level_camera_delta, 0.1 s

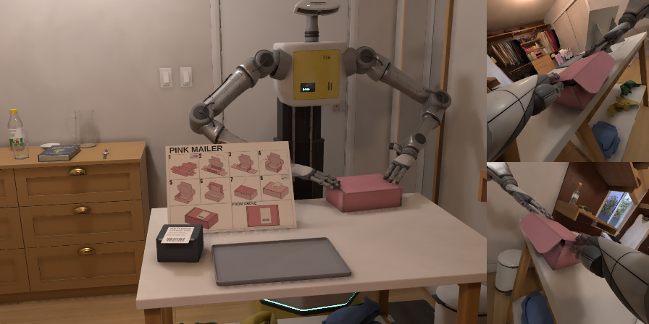R 264 604 1836, 41 91 -1, 73 -34 -59, 40, tips 31 105 101, 30 154 105, 3 168 108, -19 156 105. L 565 602 1904, -35 92 -18, 41 33 85, 38, tips 31 -107 98, 28 -155 104, 4 -167 108, -19 -156 105. Base. Camera 633, -1 25 97, 100 2 0

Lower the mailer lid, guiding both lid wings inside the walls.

R501501501501499501498t500500500i499498502m502497504r500500500 L500501500501500500502t499504505i501500500m502502503r500500500 B500500500
